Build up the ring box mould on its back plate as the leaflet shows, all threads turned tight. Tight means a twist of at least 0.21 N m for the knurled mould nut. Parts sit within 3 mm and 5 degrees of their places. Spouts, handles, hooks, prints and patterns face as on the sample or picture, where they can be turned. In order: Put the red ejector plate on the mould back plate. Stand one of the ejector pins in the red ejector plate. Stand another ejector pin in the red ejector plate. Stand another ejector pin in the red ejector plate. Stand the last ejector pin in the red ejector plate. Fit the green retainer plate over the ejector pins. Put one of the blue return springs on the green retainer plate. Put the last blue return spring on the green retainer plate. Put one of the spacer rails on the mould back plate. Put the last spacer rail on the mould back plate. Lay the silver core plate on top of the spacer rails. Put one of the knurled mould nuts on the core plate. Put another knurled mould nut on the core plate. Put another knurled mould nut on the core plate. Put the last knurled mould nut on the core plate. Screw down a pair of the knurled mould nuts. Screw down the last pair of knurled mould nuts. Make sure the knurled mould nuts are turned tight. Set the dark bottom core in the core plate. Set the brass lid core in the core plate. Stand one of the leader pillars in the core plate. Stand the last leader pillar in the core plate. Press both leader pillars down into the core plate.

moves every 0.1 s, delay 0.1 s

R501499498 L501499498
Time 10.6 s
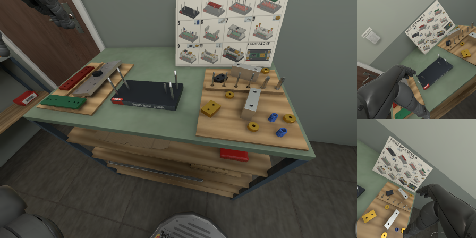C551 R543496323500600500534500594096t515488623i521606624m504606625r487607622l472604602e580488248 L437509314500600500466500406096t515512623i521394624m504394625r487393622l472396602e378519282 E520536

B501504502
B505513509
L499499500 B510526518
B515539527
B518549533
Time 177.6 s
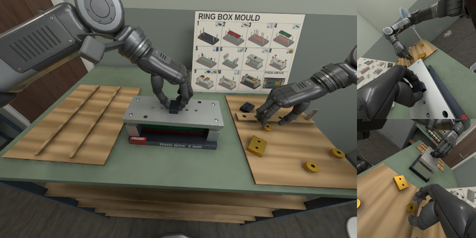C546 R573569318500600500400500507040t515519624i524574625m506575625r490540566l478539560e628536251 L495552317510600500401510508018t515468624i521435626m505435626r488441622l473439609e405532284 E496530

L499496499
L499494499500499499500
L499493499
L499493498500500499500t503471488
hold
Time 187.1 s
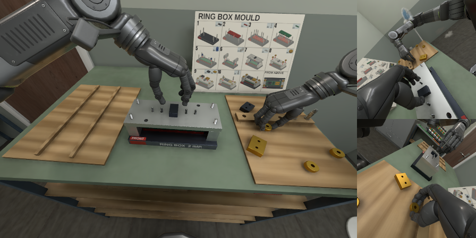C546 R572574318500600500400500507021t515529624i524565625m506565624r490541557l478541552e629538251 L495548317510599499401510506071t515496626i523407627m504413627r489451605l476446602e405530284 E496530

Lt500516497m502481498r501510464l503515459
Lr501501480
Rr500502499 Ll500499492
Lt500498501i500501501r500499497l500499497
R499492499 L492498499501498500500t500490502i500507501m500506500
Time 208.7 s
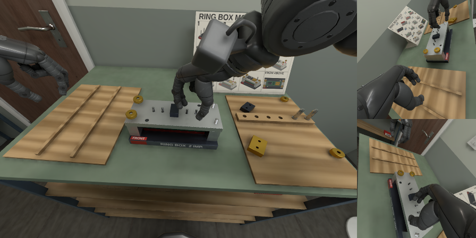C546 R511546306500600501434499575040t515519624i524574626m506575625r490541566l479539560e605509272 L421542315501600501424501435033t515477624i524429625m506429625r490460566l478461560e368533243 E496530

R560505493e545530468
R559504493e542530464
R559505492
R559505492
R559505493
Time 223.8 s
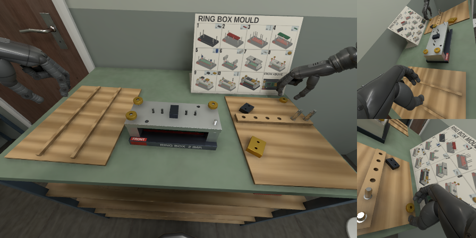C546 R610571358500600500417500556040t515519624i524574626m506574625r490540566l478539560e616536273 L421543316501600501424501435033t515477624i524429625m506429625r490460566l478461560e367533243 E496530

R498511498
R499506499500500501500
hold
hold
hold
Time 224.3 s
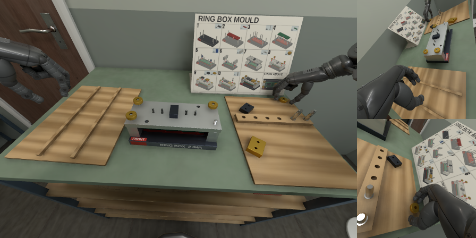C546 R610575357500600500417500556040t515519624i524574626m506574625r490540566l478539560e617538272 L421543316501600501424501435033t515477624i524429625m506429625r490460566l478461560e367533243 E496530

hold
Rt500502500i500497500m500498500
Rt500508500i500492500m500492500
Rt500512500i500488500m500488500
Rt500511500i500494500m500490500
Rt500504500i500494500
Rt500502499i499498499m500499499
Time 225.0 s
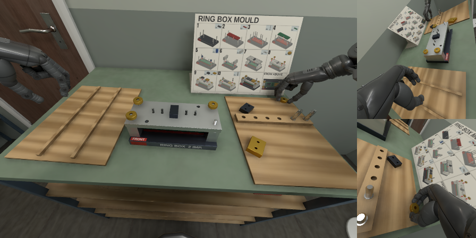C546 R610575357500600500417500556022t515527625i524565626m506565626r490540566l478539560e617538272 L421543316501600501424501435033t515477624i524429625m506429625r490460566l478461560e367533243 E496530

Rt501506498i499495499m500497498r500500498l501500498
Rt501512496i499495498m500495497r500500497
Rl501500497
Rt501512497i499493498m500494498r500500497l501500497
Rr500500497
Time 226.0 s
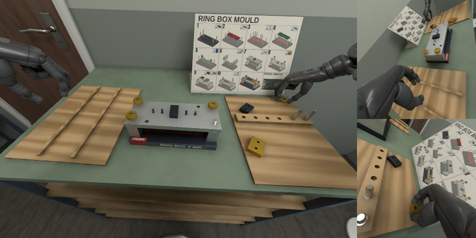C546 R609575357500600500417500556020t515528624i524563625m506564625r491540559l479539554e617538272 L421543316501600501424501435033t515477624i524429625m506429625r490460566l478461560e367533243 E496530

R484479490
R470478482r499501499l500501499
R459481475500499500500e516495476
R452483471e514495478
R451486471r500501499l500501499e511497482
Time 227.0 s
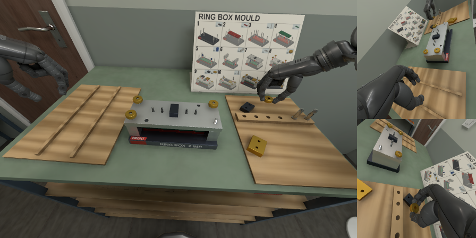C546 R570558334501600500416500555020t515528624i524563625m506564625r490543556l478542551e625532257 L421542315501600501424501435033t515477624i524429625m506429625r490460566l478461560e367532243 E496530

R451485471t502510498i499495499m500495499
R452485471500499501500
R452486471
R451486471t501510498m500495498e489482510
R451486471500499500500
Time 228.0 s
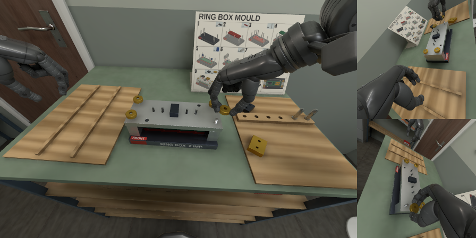C546 R524548308500600501415500553020t515528624i524563626m506564625r490543556l478542551e616519266 L421542315501600501424501435033t515477624i524429625m506429625r490460566l478461560e368533243 E496530

R495506496
hold
Rt500508498i499496499m500497499
hold
hold
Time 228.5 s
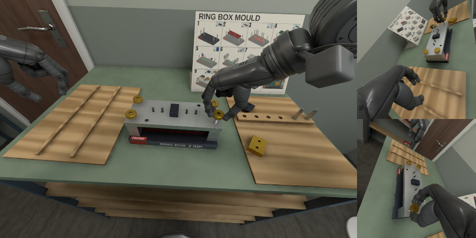C546 R523550308500600500415500553021t515528624i524563626m506564625r490543556l478542551e615519267 L421542315501600501424501435033t515477624i524429625m506429625r490460566l478461560e368533243 E496530

Rl500500501
hold
R502499499
hold
hold
hold
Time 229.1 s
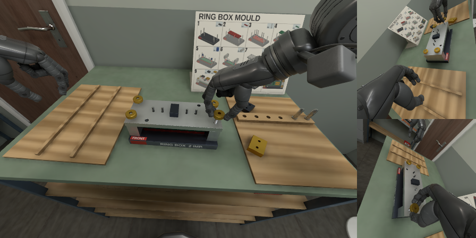C546 R524550308500600500415500553021t515528624i524563626m506564625r490543556l478542551e616519267 L421542315501600501424501435033t515477624i524429625m506429625r490460566l478461560e368533243 E496530

R501500499
R501501499e500497498
R501503498e499498499
R501503498
R501504499
R501504500
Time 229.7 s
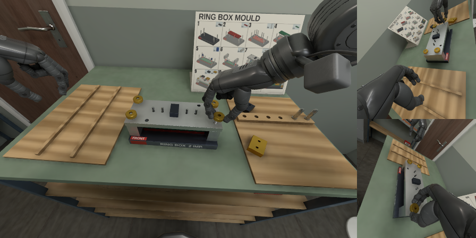C546 R524552308500600501415500553021t515528624i524563626m506564625r490543556l478542551e616520266 L421542315501600501424501435033t515477624i524429625m506429625r490460566l478461560e368533243 E496530

R501499499
Rt501510498i499495499m500496499l501500500
hold
hold
R500499499
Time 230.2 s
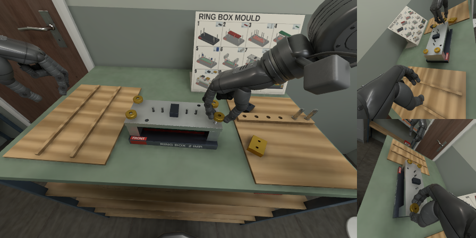C546 R524551307500600500415500553021t515528624i524563626m506564626r490543556l478542551e616520266 L421542316501600501424501435033t515477624i524429625m506429625r490460566l478461560e368533243 E496530

hold
Rt501509498
R500498500t501508498
R501496499
R501495499
hold
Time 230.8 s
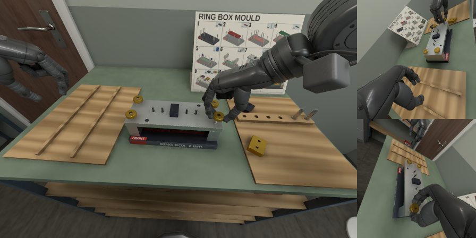C546 R524551307500600500415500553021t515528624i524563626m506564626r490543556l478542551e616519266 L421542315501600501424501435033t515477624i524429625m506429625r490460566l478461560e368533243 E496530

R500498499
hold
hold
R499499500
R499500500
R499500500
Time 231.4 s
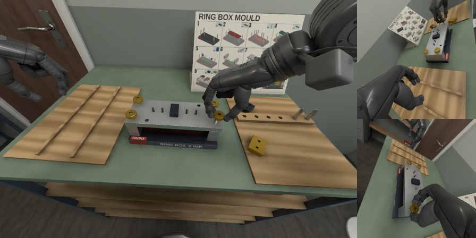C546 R524550308500600500415500553021t515528624i524563626m506564626r490543556l478542551e615519267 L421542315501600501424501435033t515477624i524429625m506429625r490460566l478461560e368533243 E496530

hold
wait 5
R501501499
R501503498
R501505499
R500505499
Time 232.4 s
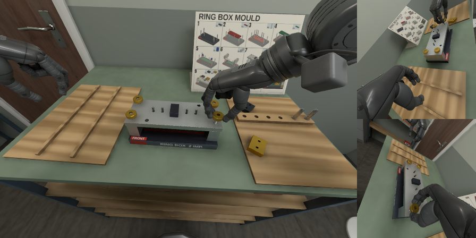C546 R524552308500600500415500553021t515528624i524563626m506564626r490543556l478542551e616520267 L421542315501600501424501435033t515477624i524429625m506429625r490460566l478461560e368533243 E496530

R500505499
R501504499
R501503499
R501502499
R500501499
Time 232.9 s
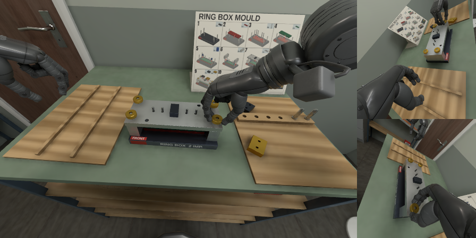C546 R524554308500600500415500553021t515528624i524563626m506564626r490543556l478542551e616521267 L421542315501600501424501435033t515477624i524429625m506429625r490460566l478461560e368533243 E496530

hold
hold
Rt501504499i500498499m500498499 L507500499500496500500
Rt500501500i500501500m500501500 L515502498500492500500
Rt500499500 L525503496500487500500
Rt500499500i500502500m500502500 L530504496500484500500
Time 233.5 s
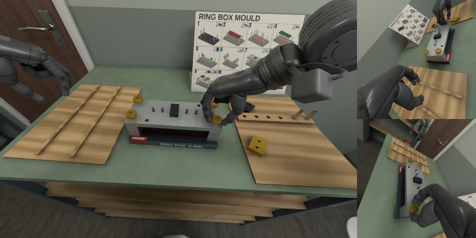C546 R523555308500600500415500553023t514526624i524564626m506565626r490543556l478542551e616521267 L426543315501600500431501427033t515477624i524429625m506429625r490460566l478461560e368532244 E496530

Rt500499500 L534504496500481500500
Rm500501500 L535505496500481500500
L534504496500481500500
R501499499 L534505496500481500500e513483516
R503499502500499500500 L535505496500480500500
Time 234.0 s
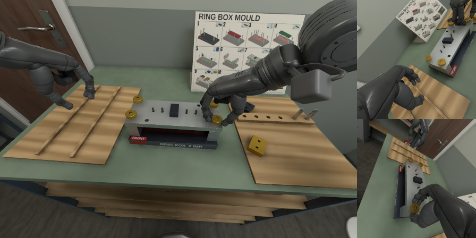C546 R523555308500600500415500553025t514525624i524565626m506566625r490543556l478542551e616521267 L441546314500600500455500411033t515477624i524429625m506429625r490460566l478461560e372527249 E496530

R505499506i500501500 L535505496500480500500
R507498509t500501500i500502500r500499502l500499501 L534505496500481500500
R507498509i499502500 L532505496500482500500
R507498508l500500501 L526503497500485499500
R506499507r500500501l500500502 L519502497500489499500
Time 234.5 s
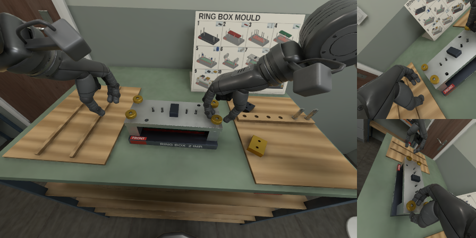C546 R526554312500600500415500552026t514526624i524568626m506566626r490542558l478541552e616522267 L458549312500600500488500401033t515477624i524429625m506429625r490460566l478461560e382518260 E496530

R503499505i500499500r500499504l501498503 L510501498500494500500
Rt501501500r500499504l501498503
Rl500500502
Rr500500502l500500502
Rr500500502
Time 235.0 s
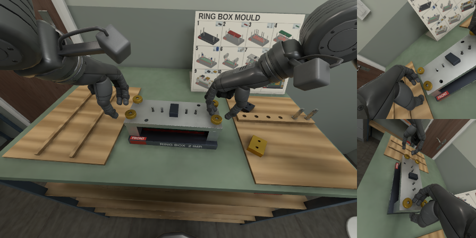C546 R527555313500600500415500552024t515527624i524567626m506566626r490541562l478540556e616523267 L461549312500600500493500400033t515477624i524429625m506429625r490460566l478461560e385516263 E496530

R500499499499500500500i500499500r500500502l500500502
Rr500500502
Rr500500502l501500502 L499499499
Rr500500502
hold
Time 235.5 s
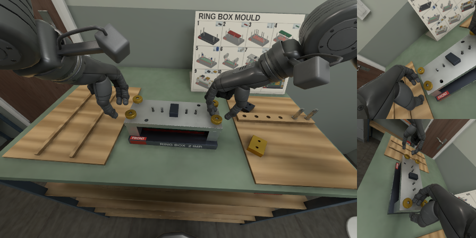C546 R527555313500600499415500552024t515527624i523566626m506566626r490541566l479539559e616523267 L461549312500600500493500400033t515477624i524429625m506429625r490460566l478461560e385516262 E496530

Rl500500501 L499499499
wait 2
R500498499501500500500 L500504498t500496500i500505500m500505500
L500509498
L500512498t500496500
L500511499t500497500
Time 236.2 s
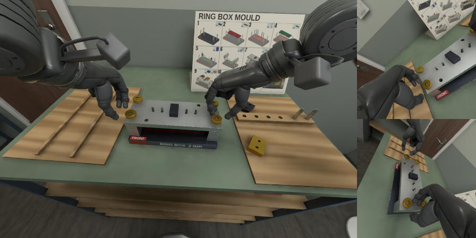C546 R527554313500600500415500552024t515527624i523566626m506566626r490541566l479539560e616523267 L461553311500600500493500400025t515473624i524434625m506433625r490460566l478461560e384518263 E496530

Lt500500501
L500502499t500499500i500501500m500501500
Li499500500m500500499
Li500499500m500499500
Li500499500m500499500
Lt500501500
hold
R499498498
hold
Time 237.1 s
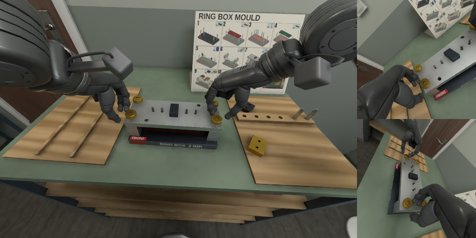C546 R527554313500600500415500552024t515527624i523566626m506566626r490541566l479539560e616523267 L461554311500600500493500400024t515473624i524433625m506433625r490460566l478461560e384519263 E496530

hold
hold
R496500502 L500499495e500497498
R491500502 L502499492e500496498
R486499492 L512498492e508493505
R484499480 L524499495i500501500e518490514
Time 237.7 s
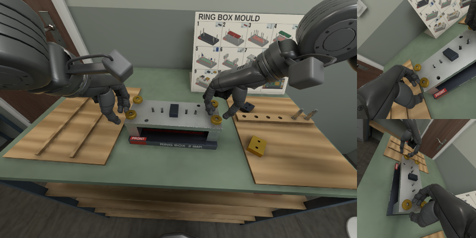C546 R525555314500600500415500552024t515527624i523566626m506566626r490541566l479539560e615522269 L461555310500600500493500400025t515473624i524432626m506433625r490460566l478461560e384518263 E496530

R484499472 L534499495499500500500
R486499470e496489498 L534499496i500509498
R495498474t510509500 L523499503m501505499
R508498484 L507499512i500501499m500508498
R516499502t501502500 L489499514i500499500m500503499
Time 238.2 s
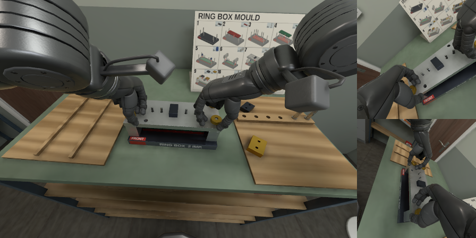C546 R520554302500600500415500552024t516527625i523566626m506566626r490541566l479539560e615519266 L473554311499600500494500400024t515473624i523435625m507433625r490460566l478461560e394514270 E496530

R518500518t499499500 L476500508i500499501m500501500
R517500528 L468499503i500499501m500499501
R517500528m499492498 L468499500t497498500
R506500523i499496499m500493498 L478499493t495494499
R493500514i499493498m500498499 L493499484t498497500
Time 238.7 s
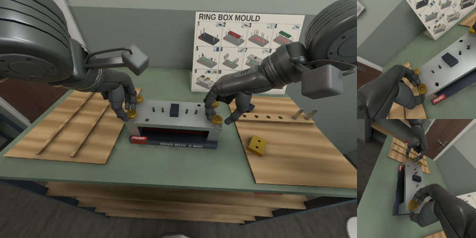C546 R528554312500600500415500552026t516527625i524570626m506566626r490541566l479539560e617523267 L462555314500600500494500400025t515474624i524434626m506434626r490460566l478461560e385519264 E496530

R483499496m500501500 L511498484t500499500e505492501
R482498481i500500499 L524499490t501500500e517487511
R483498472i500501500e496489499 L533499494
R485499470t505503500 L535500496i501508499
R495498474t509509499 L524499503i500508498
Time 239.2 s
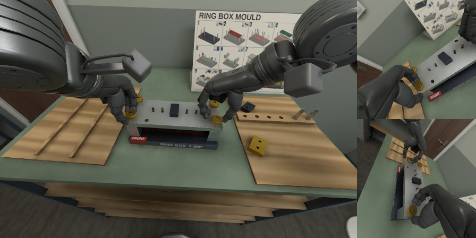C546 R519554305500600500415500552029t513522625i524566625m506566625r490541566l479539560e614518268 L471554309500600500494500400027t515472624i524433626m506427627r490460566l478461560e392513268 E496530

R508499484 L508500512i500502499m500508497
R517499502t501502499 L489500514500500499500i500499500m500503499
R518500518t499500500 L476500508m500501500
R517499528 L468499503m500499500
R516500528m499492498 L468499501m500499500
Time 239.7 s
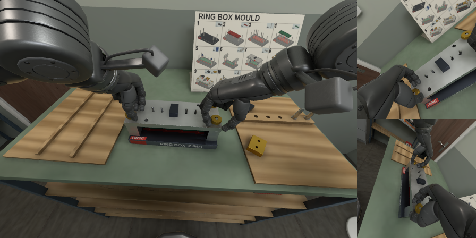C546 R525554306500600500415499552027t516528624i524567625m507573627r490541566l479539560e617522266 L468555313501600499493500400026t520476625i524434625m506434625r490460566l478461560e389517267 E496530

R506500523i499496500m500492498 L478499493t495495499
R493501514i498493499m500498499e490494510 L493499484
R484499496 L511498484
R482498480i500499500m500502501 L524498490
R482499472i500501500m500501501 L534499495t501500500e525487519
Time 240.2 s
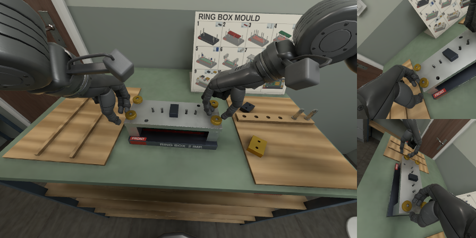C546 R524555312500600500415500552023t513527624i523565625m506565625r490541566l479539560e615521268 L463555310500600500494500400026t514473624i523428626m506434625r490460566l478461560e387517265 E496530

R485499470 L535500496i500509499e526487518
R495499474t509508500i500501500 L524500503i499507499
R508498484t505507499 L508499512i500502500m500508498
R516499503t501501500 L489499514i500499500m500503499
R517500518t499500500 L476500508m500501500
